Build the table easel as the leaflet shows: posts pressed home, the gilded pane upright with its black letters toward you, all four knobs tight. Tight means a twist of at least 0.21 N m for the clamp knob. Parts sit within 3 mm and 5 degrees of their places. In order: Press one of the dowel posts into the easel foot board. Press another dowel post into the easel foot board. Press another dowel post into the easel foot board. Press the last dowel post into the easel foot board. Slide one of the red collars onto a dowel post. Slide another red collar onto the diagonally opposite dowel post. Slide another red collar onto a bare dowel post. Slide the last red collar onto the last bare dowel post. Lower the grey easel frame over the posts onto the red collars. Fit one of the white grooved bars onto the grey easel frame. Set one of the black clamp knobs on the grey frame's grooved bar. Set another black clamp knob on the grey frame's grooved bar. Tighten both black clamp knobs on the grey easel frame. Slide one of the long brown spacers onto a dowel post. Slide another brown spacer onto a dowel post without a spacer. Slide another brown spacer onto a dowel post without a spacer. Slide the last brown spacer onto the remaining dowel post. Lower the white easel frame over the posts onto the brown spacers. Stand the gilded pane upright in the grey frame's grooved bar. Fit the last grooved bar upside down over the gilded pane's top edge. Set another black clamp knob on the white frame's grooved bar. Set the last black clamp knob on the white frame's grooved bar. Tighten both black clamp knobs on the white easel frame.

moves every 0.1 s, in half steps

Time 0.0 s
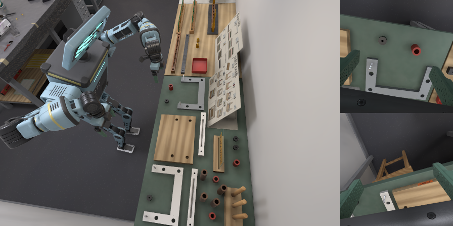C559 R403704354500600499519501598110e333651322 L462715449499600500519500598110e435667521

hold
R500492500 L500490500e504508499
R498474501499500498500e497484497 L498472501499500498500e506512498
R496456501e493466498 L498454501e501500498
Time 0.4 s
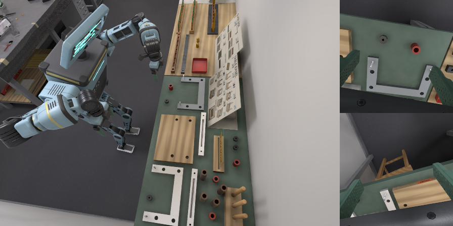C559 R402700354501600499519501598110e333649322 L462710450500600500519500598110e436668521

R498448501499500498500e493452504 L498446501499500498500e496488493
R498450501e494448508 L498450501e493486490
R500462500e498452507 L500464500e490488488
R504480501501500502500e502452508 L504484499501500502500e486490488
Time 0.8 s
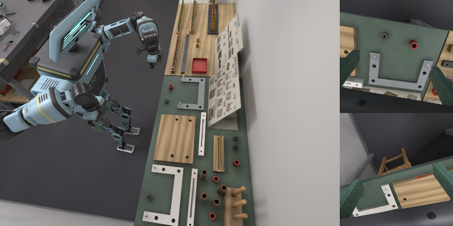C559 R402689354502600499519501598110e331638323 L462700449501600500519500598110e434665519

R506500498501500504500 L504506499501500504500e493506490
R504508499
L500510500
hold
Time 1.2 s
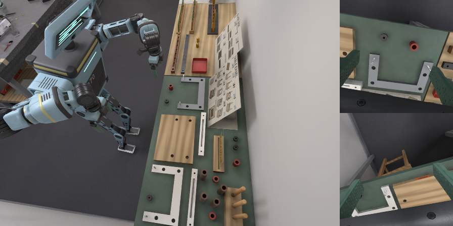C559 R403691354500600499519501598110e333635324 L462702449499600500519500598110e433666518

hold
B501500500
B507497501
B518493503
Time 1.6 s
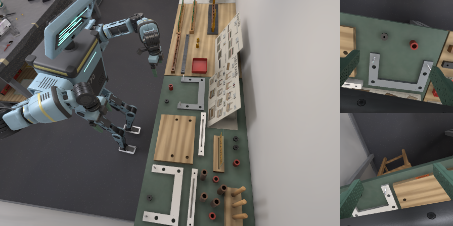C559 R404690353500600499519501598110e333635323 L463701449500600500519500598110e434666517

B530489506
B541485507
B549481509
B555479510
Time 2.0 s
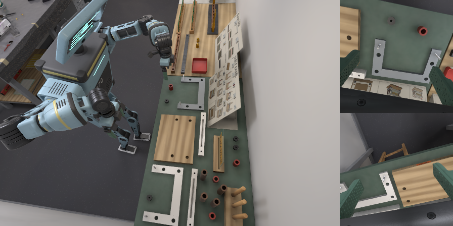C559 R424690344500600499516501599110e351635314 L481701442499600500517500599110e448666510

B558478510
B559478510
B556479510
B552481510
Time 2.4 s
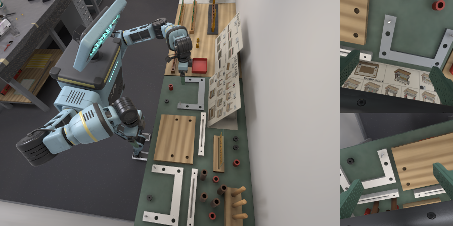C559 R448691334500600499514501599110e379635300 L502701433499600500514500599110e470666500

B545484508
B535487506
B524491504
B513495503
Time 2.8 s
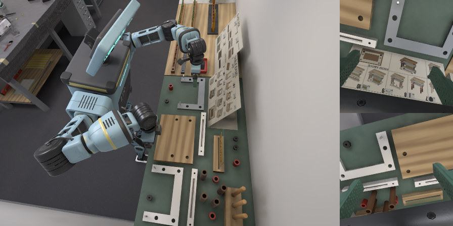C559 R466691327500600499512501599110e397635293 L518702427499600500512500599110e484666494

hold
hold
hold
hold
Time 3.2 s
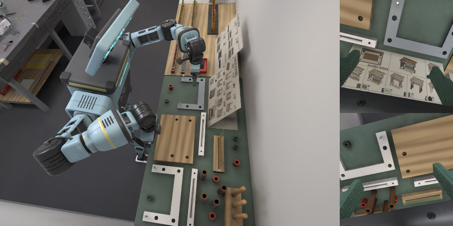C559 R466690328500600499511501599110e398635292 L517701428499600500512500599110e484666493

hold
hold
hold
hold
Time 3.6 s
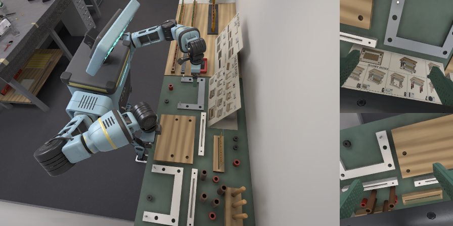C559 R466690327500600499511501599110e398635292 L518701427499600500512500599110e484666493

L500500500
R499500498
R499498496502502499500
R498496492
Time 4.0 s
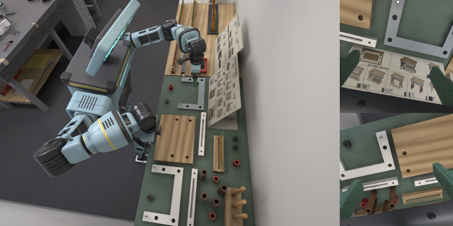C559 R466690327500600500512500599110e398635292 L518701427499600500512500599110e484666493

R495494491501504498500
R494494487501504498500e482504495
R494492485503504497500e478502496
R491490484505506494500e477508494
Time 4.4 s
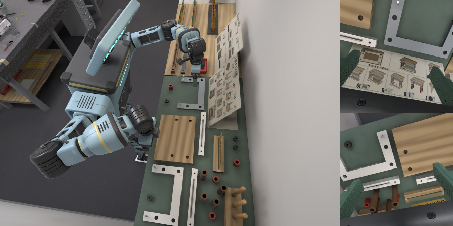C559 R465688324503600502515498599110e394636291 L518701427499600500512500599110e484666493

R490490482505506494500e474514489
R488492481505506496500e474516489
R488490481507506496500e472518490
R488490481508508493500e471522488
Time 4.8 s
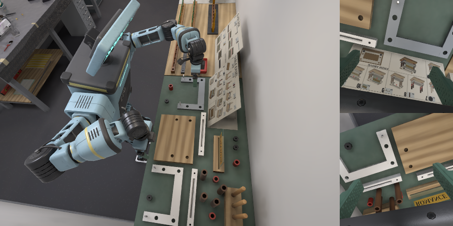C559 R462687320507600507520492598110e388640288 L518701427499600500512500599110e484666493

R488490481508508493500e471526486
R486492481508506493500e471528488
R487496483511504495500e473532487
R487494485513504494500e475536487
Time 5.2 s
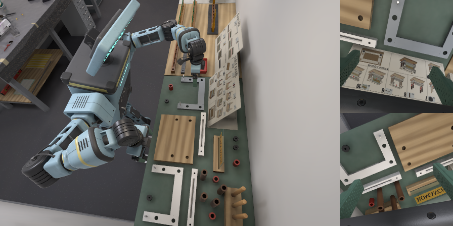C559 R459685316512598514523483596110e382646285 L518701427499600500512500599110e484666493

R488494487512504492500e475538487
R488498489512502492500e481540487
R491498492513502494500e485542486
R494500495515500494500e490544486
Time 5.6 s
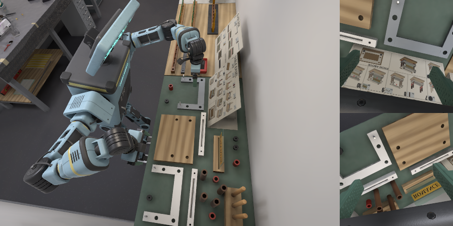C559 R457684314518595524524472593110e377656282 L518701427499600500512500599110e484666493

R496500501515498494500
R499498504514496492500
R500500508514494492500e507550489
R504498513512490492500e514548490
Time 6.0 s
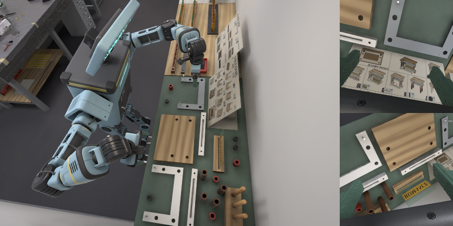C559 R457684316522591535518461590110e377666279 L518701427499600500512500599110e484666493

R507498517512488492500e521542492
R508496521510488493500e525540493
R510494526510486493500e533536492
R511490530508484493500e540534494
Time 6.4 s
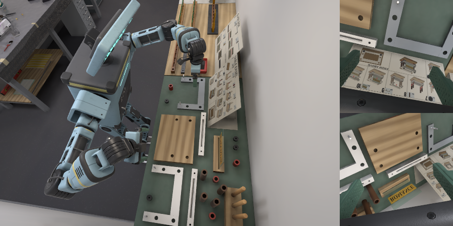C559 R459683321523586545506453588110e383675278 L518701427499600500512500599110e484666493

R514486531507484494500e544528495
R515486535505482494500e547522496
R513484538504480493500e551514502
R512482540502480493500e549508502
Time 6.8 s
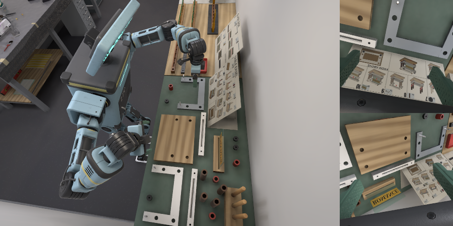C559 R463680329521584550491450586110e393680277 L518702427499600500512500599110e484666493

R512476540498480492500e549498504
R510476541496480493500e554496507
R508476541496480493500e548486508
R508476541494482493500e545478510
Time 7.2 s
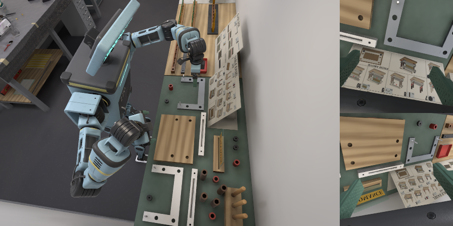C559 R465674338518585550475455586110e404679279 L518701427499600500512500599110e484666493

R506474540489482493500e545474512
R503474539489482493500e544470514
R501472537488484493500e542470515
R500476535488484495500e536468514
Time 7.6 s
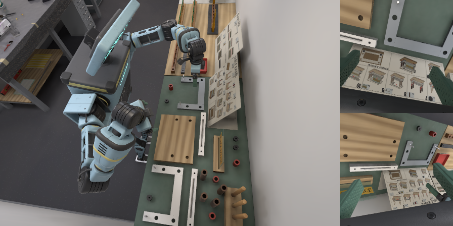C559 R465668347516588544462464585110e414673282 L518701427499600500512500599110e484666493

R498476534486486494500e530460516
R497476530486488494500e526458517
R496478528486488494500e522460516
R495478526486490494500e520458519
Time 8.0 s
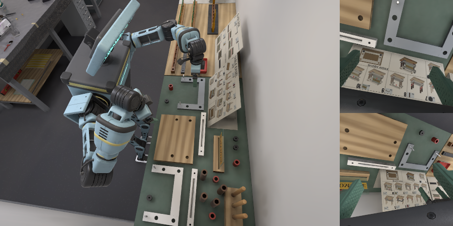C559 R465664353516592537454474585110e420664285 L518702427499600500512500599110e484666493

R495480525484492494500e515460516
R494484521484492496500e513460517
R495484518486494496500e511464516
R494482516488496495500e505464515 Le499496502
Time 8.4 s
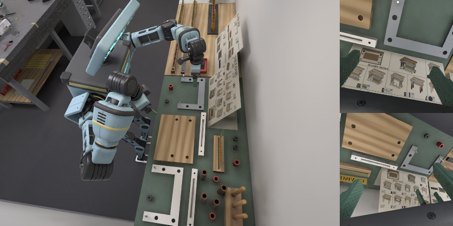C559 R463659358518595525448487584110e423655289 L518701427499600500512500599110e484666493

R494486514488496495500e502468514
R495490512488496495500e504474513
R495488510491496497500e500472513
R497490509493498498500e499476511
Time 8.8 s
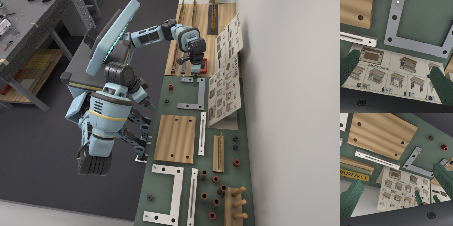C559 R462657360520596519445495584110e423649292 L518701427499600500512500599110e484665493

R498494507493500498500e501482510
R497496505495500497500e500488506
R497494503498498499500e500490506
R499494502498498499500
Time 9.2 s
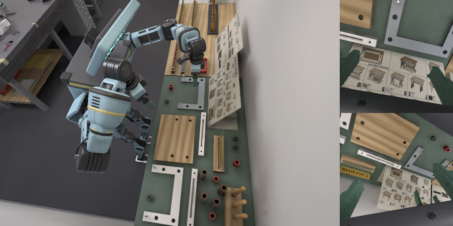C559 R462655362521597515445500583110e423645294 L518701427499600500512500599110e484665493

hold
R500498500
hold
hold
R515508494500508500500 L502488493499500496500e496484495
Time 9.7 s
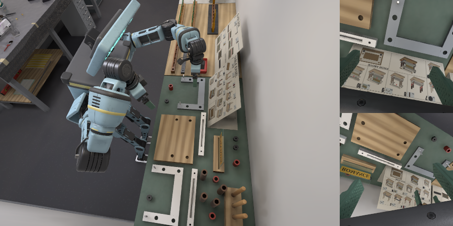C559 R462655362522597514445500583110e423645294 L518701427499600500512500599110e484666493

R533516486499516502500 L507472483500500492500e492464488
R561526473497530505500 L517446468499500484500e489452472
R587540462496542507500 L524428455498500478500
R602546457496548507500 L528410446496500474500
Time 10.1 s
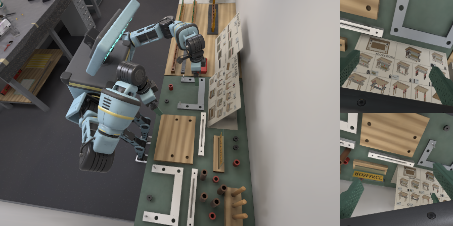C559 R474661356521597508464500593110e427647295 L521690421511599499512500599110e482657488

R608550455496552507500e536512516 L528412446496500474500
R609550453496554507500e538506522 L526422453497500476500
R609548453496554507500e544506529 L520436463498500480500
R612550454498554507500e550510535 L513458475498500488500
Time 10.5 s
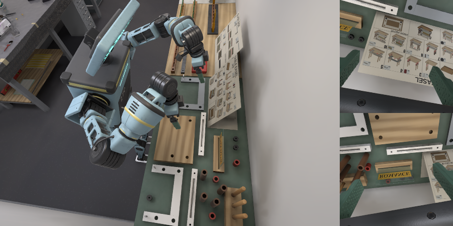C559 R497671347516599498502501600110e435649300 L527673411527596497511500599110e478647476

R612550456500554506500e556512542 L509476487500500492500
R610546457500554506500e557510550 L505486494
R603548459500552508500e561516559
R588536465501544504500e555512559
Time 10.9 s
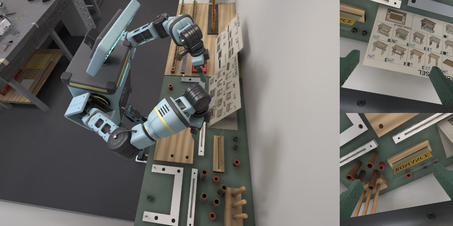C559 R518681338508599494537502593110e449652311 L528670409531595497511499599110e477645474

R573532472501534504500e545510560
R551522481501524502500e535508548
R530510489500514500500
R513504496499506498500
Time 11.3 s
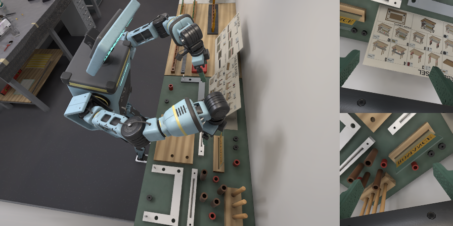C559 R532687333503600494558503581110e457654321 L528670409531595497511499599110e477645474

R504500499499502498500
hold
hold
R488500502499494498500 L495508510500506500500
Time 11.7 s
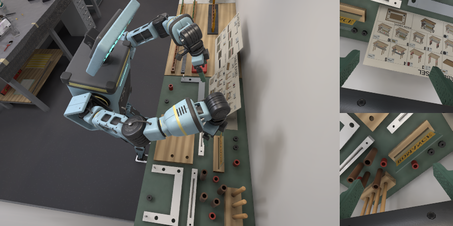C559 R532687333504600494559502581110e457654322 L528670409531595497512499599110e477645474

R472500504496488495500 L484516522500516500500
R452498506495480491500 L474524537500526500500
R438498508494472487500 L466532548500532500500
R427500507494466485500 L461538558501538502500
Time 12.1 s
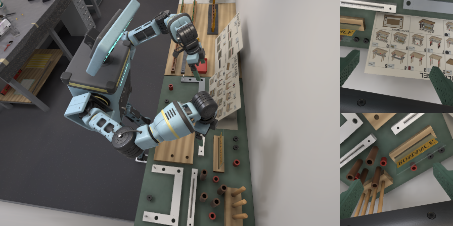C559 R523687334512599491546502589110e448654309 L523675416530595492529499596110e480649488

R417500510494462485500 L456544563501544502500
R416500513494460485500 L455546566499544502500
R424500512495464485500 L460542560501540502500
R440500510498472488500 L468532547501532502500
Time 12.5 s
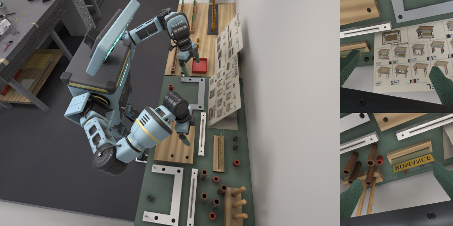C559 R506687336527596492520503598110e432657294 L513685430526595483557499582110e479658509

R460500506500482494500 L478522530501522502500
R478500502499490496500 L488514516501512502500
R492500500 L496506507501506502500
hold
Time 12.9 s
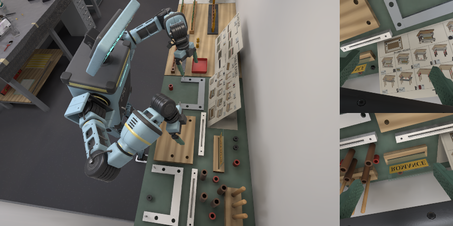C559 R500687337532595494511503599110e427659290 L510688434523595480566500575110e478661515

L500500500500500500500
L500500500
R496502499501502502500
R484502501502510506500
